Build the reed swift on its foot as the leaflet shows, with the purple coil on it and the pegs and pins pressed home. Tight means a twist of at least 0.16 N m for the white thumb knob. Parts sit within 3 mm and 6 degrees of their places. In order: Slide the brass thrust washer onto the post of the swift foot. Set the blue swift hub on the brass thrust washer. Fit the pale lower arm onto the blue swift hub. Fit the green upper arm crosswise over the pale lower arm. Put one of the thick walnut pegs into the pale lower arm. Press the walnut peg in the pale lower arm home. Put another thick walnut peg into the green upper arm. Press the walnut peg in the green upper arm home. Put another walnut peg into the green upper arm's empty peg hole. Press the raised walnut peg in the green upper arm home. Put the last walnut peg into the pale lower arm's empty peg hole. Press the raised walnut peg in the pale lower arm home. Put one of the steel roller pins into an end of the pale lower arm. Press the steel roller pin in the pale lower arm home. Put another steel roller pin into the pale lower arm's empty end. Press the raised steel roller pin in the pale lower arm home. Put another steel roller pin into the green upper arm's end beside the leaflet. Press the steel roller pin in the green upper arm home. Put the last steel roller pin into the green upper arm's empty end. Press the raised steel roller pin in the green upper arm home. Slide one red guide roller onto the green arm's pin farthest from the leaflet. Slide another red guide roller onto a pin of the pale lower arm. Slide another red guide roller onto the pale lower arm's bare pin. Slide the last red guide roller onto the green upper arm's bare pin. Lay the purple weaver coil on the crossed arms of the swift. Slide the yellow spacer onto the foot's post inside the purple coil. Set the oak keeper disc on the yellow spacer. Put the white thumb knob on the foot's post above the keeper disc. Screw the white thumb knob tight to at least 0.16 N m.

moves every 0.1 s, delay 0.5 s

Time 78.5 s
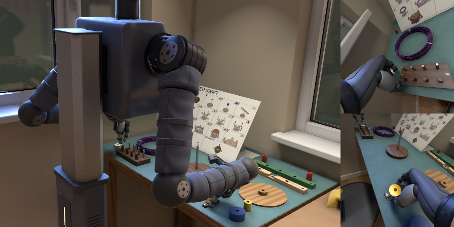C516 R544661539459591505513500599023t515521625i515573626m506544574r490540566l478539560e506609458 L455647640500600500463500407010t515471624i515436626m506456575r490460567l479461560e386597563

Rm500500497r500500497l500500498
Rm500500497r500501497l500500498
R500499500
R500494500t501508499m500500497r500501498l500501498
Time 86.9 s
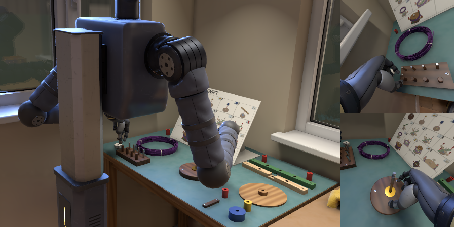C516 R539651598458591506515501599042t515508625i515587625m506543574r490541564l479539558e537615494 L455647640500600500463500407010t515471624i515436626m506456575r490460567l479461560e386597563

R511499449499514499500
R511500449499514499500e473481457
R511500450499514499500
R511501451499515499500
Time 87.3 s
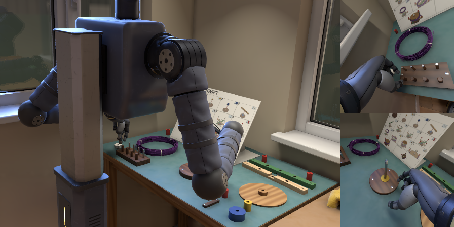C516 R546645578463592514536501593045t515506625i515587625m506543574r490540566l479539559e531613474 L455647640500600500463500407010t515471624i515436626m506456575r490460567l479461560e386597563

R512502450499515498500
R512504451499514498500
R511506453499513499500
R509508458498512499500
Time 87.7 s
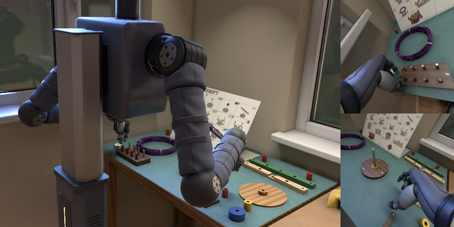C516 R552644556468592520555501583045t515506625i515587625m506543574r490540566l479539559e522605452 L455647640500600500463500407010t515471624i515436626m506456575r490460567l479461560e386597563

R508510465498511499500
R505512477499508499500
R502514490
R500511498500501500500
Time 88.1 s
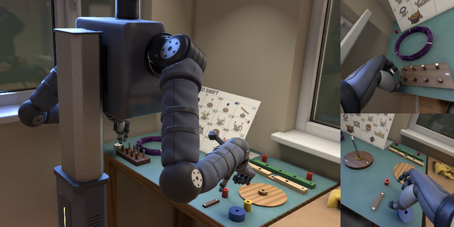C516 R557645537474593525571500571045t515506625i515587625m506543574r490540566l479539559e510594437 L455647640500600500463500407010t515471624i515436626m506456575r490460567l479461560e386597563

R500505501
hold
hold
hold
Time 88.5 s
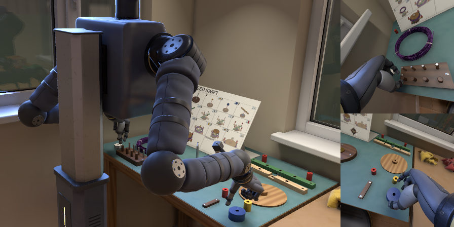C516 R562648519480594528582500557045t515506625i515587625m506543574r490540566l479539559e501587432 L455647640500600500463500407010t515471624i515436626m506456575r490460567l479461560e386597563

hold
R500504500
R500508500
R500512500
R501515500
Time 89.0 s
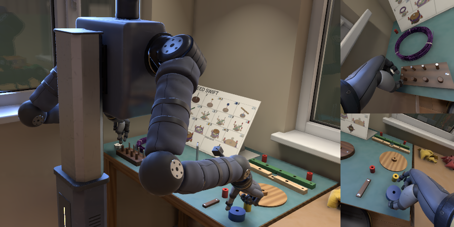C516 R562652518481594528583500556045t515506625i515587625m506543574r490540566l479539559e500587432 L455647640500600500463500407010t515471624i515436626m506456575r490460567l479461560e386597563

R501513500
R500509500
R500505501
hold
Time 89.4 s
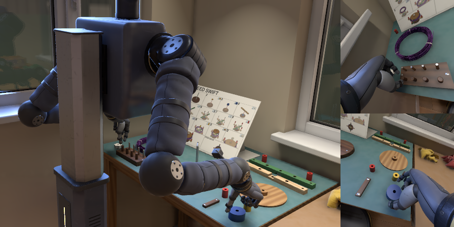C516 R562654518481594528583500556045t515506625i515587625m506543574r490540566l479539559e500588433 L455647640500600500463500407010t515471624i515436626m506456575r490460567l479461560e386597563

R500500500
hold
Rt500503500i500496500
Rt500504500i500495500
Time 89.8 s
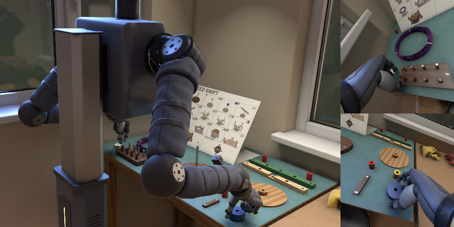C516 R562660518481594528583500556045t515506625i515587625m506543574r490540566l479539559e501589434 L455647640500600500463500407010t515471624i515436626m506456575r490460567l479461560e386597563

Ri500495500
Rt500503500i500495500
Rt500503500i500495500
Rt500503500i500495500
Rt500503500i500495500
Rt500503500i500495500
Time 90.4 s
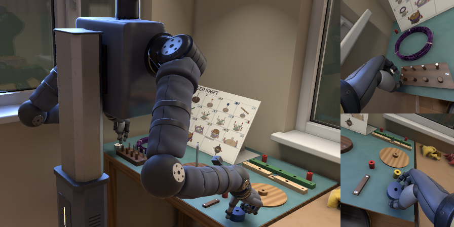C516 R562660519481594528583500556041t515508625i515584625m506543574r490540566l479539559e501590434 L455647640500600500463500407010t515471624i515436626m506456575r490460567l479461560e386597563

Rt500504500i500495500
Rt501503500
Rt501510499i501491498m500500497r500500498l500501498
Rt502517498i502484497r500500497l501500497
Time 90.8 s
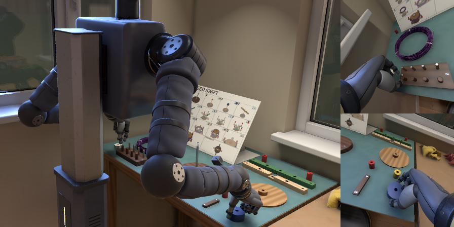C516 R562660519481594528583500556034t515512625i515578625m506543574r490540566l479539559e501590434 L455647640500600500463500407010t515471624i515436626m506456575r490460567l479461560e386597563

Rt501518497i502484496m500500497l501500497
Rt501519497i502482496m500500497r500500497l501500498
Rm500500497r500500497l500500498
Rm500500497l500500498
Rm500500497r500500497l500500498
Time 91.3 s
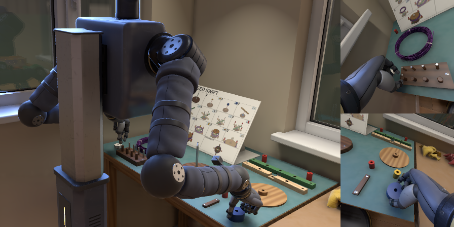C516 R562660519481594528583500556031t515513625i515575626m506543574r490540565l479539559e501590434 L455647640500600500463500407010t515471624i515436626m506456575r490460567l479461560e386597563

R500499500
R500494500m500500497r500501497l500501498
R499489501
R498483506500498500500
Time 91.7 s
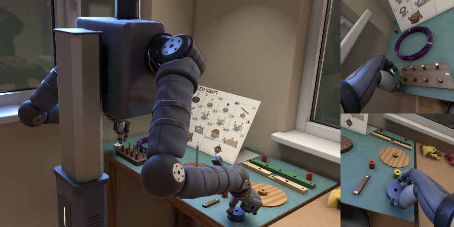C516 R562660518481594528583500556030t515514624i515574625m506543570r490540562l479539556e501590434 L455647640500600500463500407010t515471624i515436626m506456575r490460567l479461560e386597563

R497477513500494500500m500501498r499501499l500501499
R495474524500491500500
R492474534500490500500
R490476541500489500500m500501499r500501499l500501499e519520517
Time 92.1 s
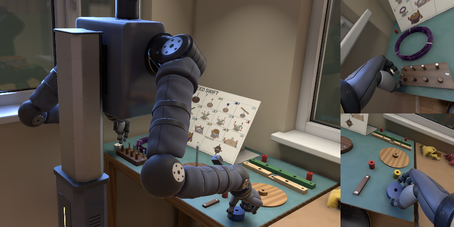C516 R562659519481594528583500556030t514514624i515574625m506543566r491540559l479539553e501589434 L455647640500600500463500407010t515471624i515436626m506456575r490460567l479461560e386597563

R489478545500488500500
R489479547500488500500
R489480547500488501500
R489481547501488501500
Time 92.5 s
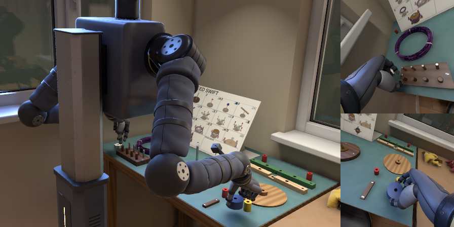C516 R561651523479594527580500560030t514514624i515574625m506544564r490541557l479541552e504589434 L455647640500600500463500407010t515471624i515436626m506456575r490460567l479461560e386597563

R489482547501488500500
R489483547500488500500
R488484548500488500500
R488484547500489500500e522515552
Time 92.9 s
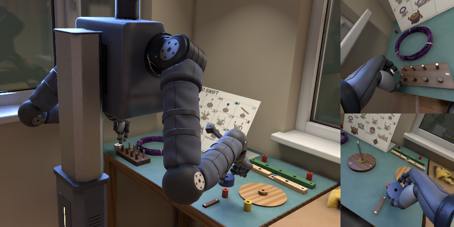C516 R555640543475594522567500575030t514514624i515574625m506545563r490542556l478542551e514599443 L455647640500600500463500407010t515471624i515436626m506456575r490460567l479461560e386597563

R489485544500489500500e518511551
R491487538501490501500
R493490531501492501500
R495493522500495500500
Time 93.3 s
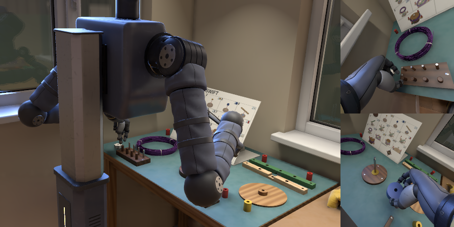C516 R549632564471594517552500586030t514514624i515574625m506545562r490542556l478542551e528609461 L455647640500600500463500407010t515471624i515436626m506456575r490460567l479461560e386597563

R496495515500497500500
R498497508501498500500
R499499502
hold
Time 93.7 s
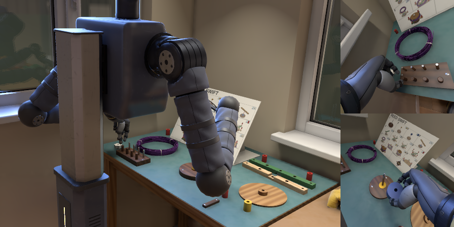C516 R544626581469594512538501593030t514514624i515574625m506545562r490542556l478542551e536614483 L455647640500600500463500407010t515471624i515436626m506456575r490460567l479461560e386597563

hold
hold
hold
hold
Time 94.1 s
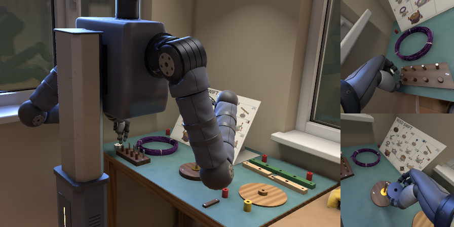C516 R542623590467594510531500595030t514514624i515574625m506545562r490542556l478542551e539614492 L455647640500600500463500407010t515471624i515436626m506456575r490460567l479461560e386597563

R498500503
R495500508
R492500513
R489500517
R488500518499500500500
R490501517e502499515
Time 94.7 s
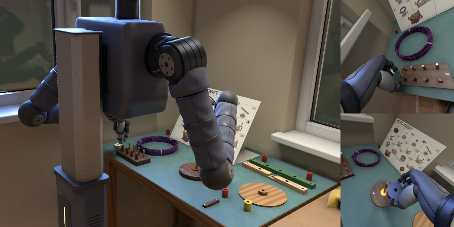C516 R542623590467594511531500595030t514514624i515574625m506545562r490542556l478542551e538614491 L455647640500600500463500407010t515471624i515436626m506456575r490460567l479461560e386597563

R493504511e507497505
R497507504e507498497
R500506500e504499496
R500505499
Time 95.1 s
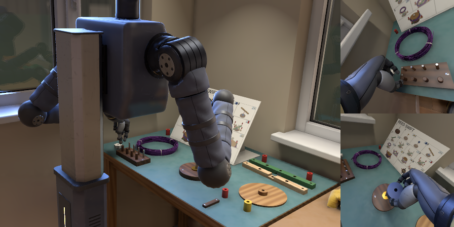C516 R538623595467594510531500595030t514514624i515574625m506545562r490542556l478542551e537614496 L455647640500600500463500407010t515471624i515436626m506456575r490460567l479461560e386597563

R500506500
R500506500
R500506500
R500506500
